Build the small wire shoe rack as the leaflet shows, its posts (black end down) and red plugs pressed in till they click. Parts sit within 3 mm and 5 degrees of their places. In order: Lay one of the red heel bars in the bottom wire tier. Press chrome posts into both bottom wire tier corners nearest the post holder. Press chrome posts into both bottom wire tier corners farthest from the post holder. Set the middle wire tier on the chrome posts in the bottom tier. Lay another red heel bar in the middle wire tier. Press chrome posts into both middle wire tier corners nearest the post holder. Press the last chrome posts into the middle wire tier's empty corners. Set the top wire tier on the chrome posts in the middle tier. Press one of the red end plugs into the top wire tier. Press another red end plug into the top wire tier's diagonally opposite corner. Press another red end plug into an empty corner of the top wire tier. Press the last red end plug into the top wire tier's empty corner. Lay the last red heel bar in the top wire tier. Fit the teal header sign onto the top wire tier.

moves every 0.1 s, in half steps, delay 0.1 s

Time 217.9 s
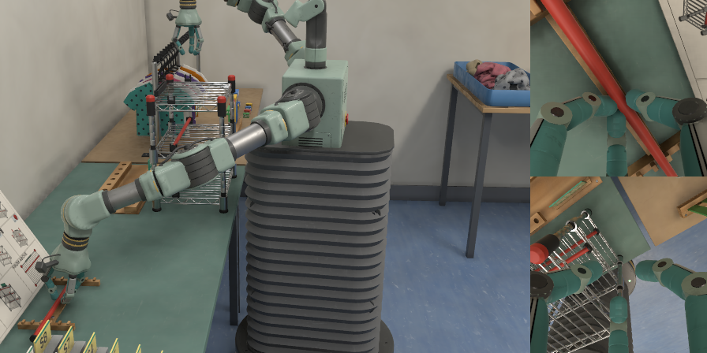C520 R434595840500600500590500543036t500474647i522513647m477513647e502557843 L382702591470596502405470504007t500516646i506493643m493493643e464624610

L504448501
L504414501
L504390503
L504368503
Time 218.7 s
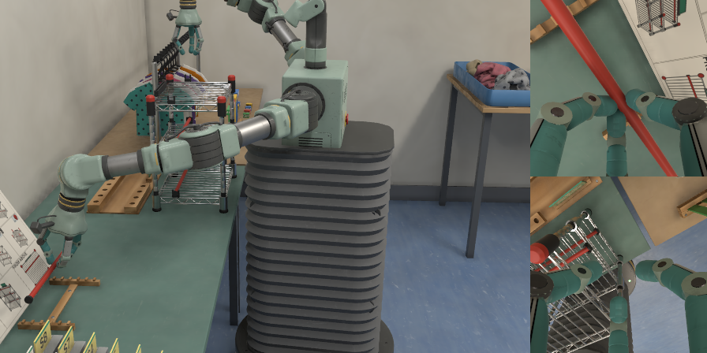C520 R434595840500600500590500543036t500474647i522513647m477513647e502557843 L382675591470595501405470504007t500516646i506493644m493494643e469610604

L504348501
L504348501
L503348504
L503348504
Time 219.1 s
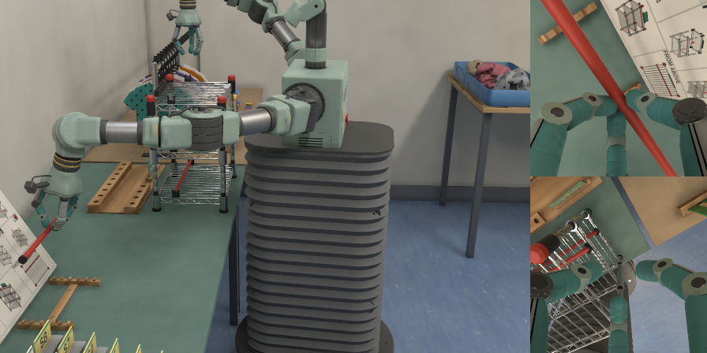C520 R434595840500600500590500543036t500474647i522513647m477513647e502557843 L383647591470595502405470504007t500516646i506493644m493494643e469596605

L503348504
L505354505
L505360505
L509368523
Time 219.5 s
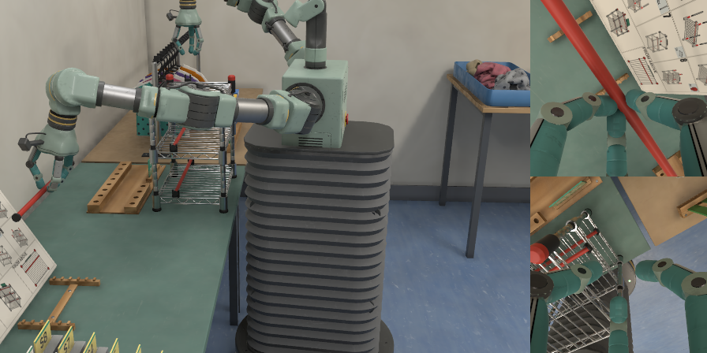C520 R434595840500600500590500543036t500474647i522513647m477513647e502557843 L382624591470596502405470504007t500516646i506493644m493494643e464583613

L516374548500498498500
L524402576
L530436591499500496500
L535466600499500494500
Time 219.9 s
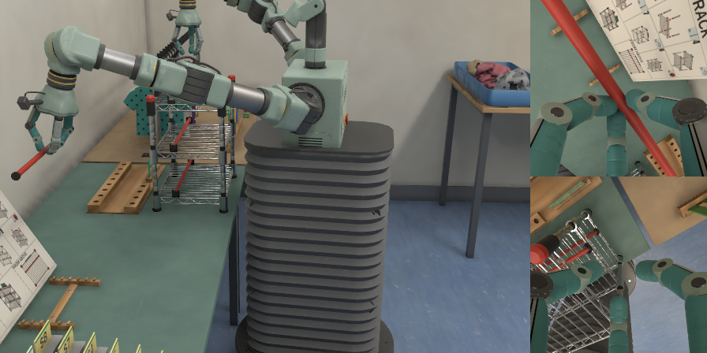C520 R434595840500600500590500543036t500474647i522513647m477513647e502557843 L384605599471596502404471504007t500516646i506493644m493494643e465573616

L537484614499500494500
L539494630499500494500
L540496640499500494500
L542498636501500494500
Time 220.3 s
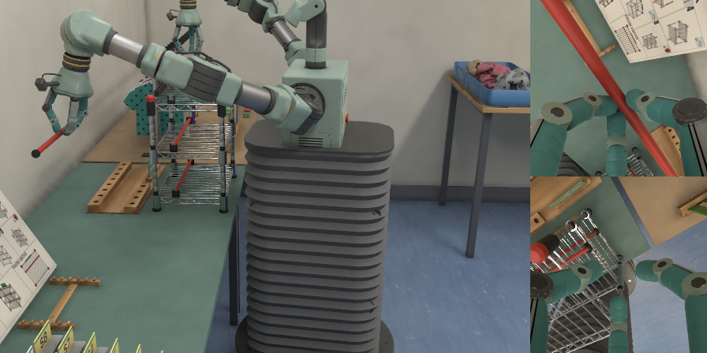C520 R434595840500600500590500543036t500474647i522513647m477513647e502557843 L389602614474596501404474504007t500516646i506493644m493494643e470573612

L531496599501500494500
L519496554
L509498519
hold
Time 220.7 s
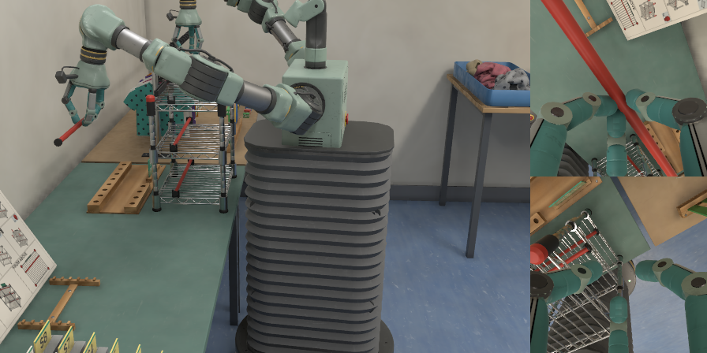C520 R434595840500600500590500543036t500474647i522513647m477513647e502557843 L394602632477597500403477504007t500516646i506493644m493494643e470572612

hold
hold
hold
L516496546
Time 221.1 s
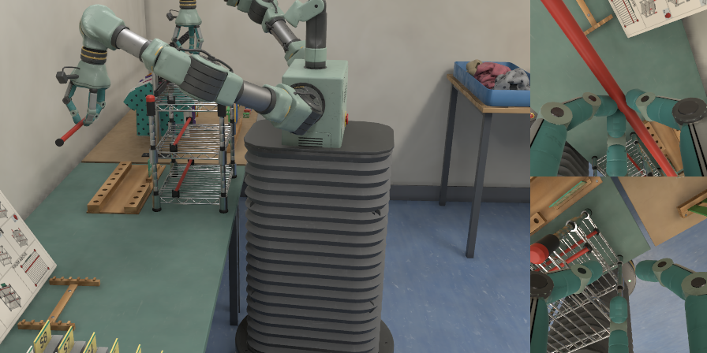C520 R434595840500600500590500543036t500474647i522513647m477513647e502557843 L394603632477597501403477504007t500516646i506493644m493494643e470572612

L528496591499500496500
L539496630
L541496642499500494500
L543498644499500494500
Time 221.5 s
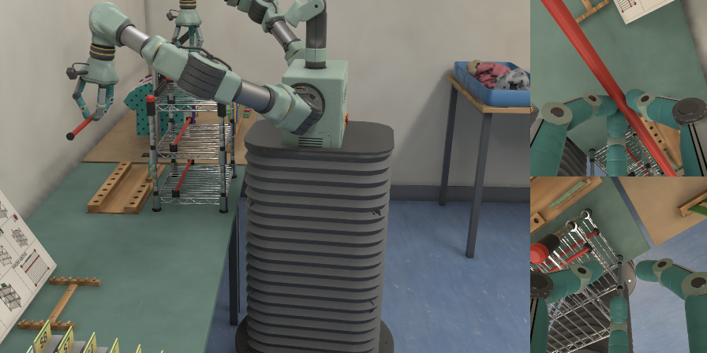C520 R434595840500600500590500543036t500474647i522513647m477513647e502557843 L398603646479598501402479504007t500516646i506493644m493494643e469571614

L543498644501500492500
L543498642501500492500
L543498642501500492500
L543498642
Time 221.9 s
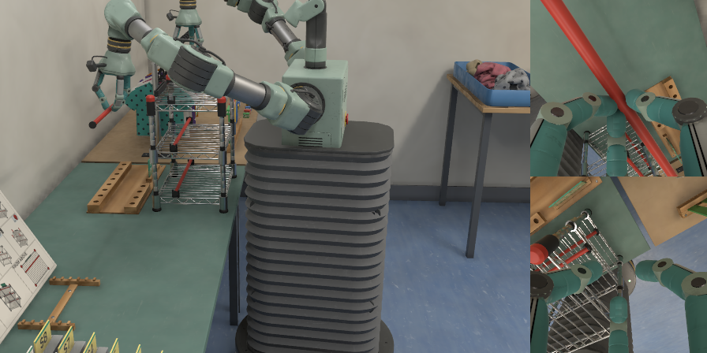C520 R434595840500600500590500543036t500474647i522513647m477513647e502557843 L404603670483598500402483504007t500516646i506493644m493494643e464568622

L543498642501500494500
L543496642501500494500
L543498642501500492500
L543498642
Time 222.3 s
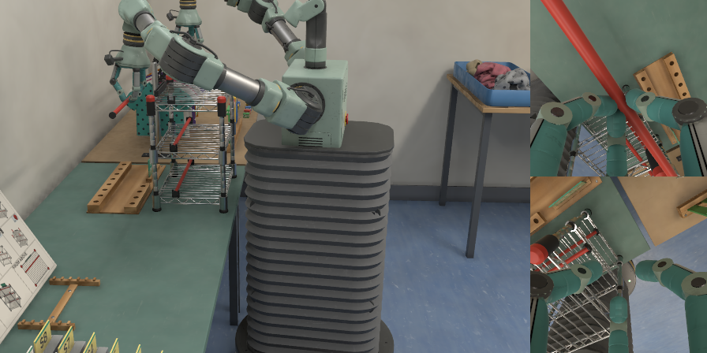C520 R434595840500600500590500543036t500474647i522513647m477513647e502557843 L412603696487599500401487504007t500516646i506493644m493494643e455565639

L543498642501500494500
L542498640501500494500
L542498640501500492500
L542498640
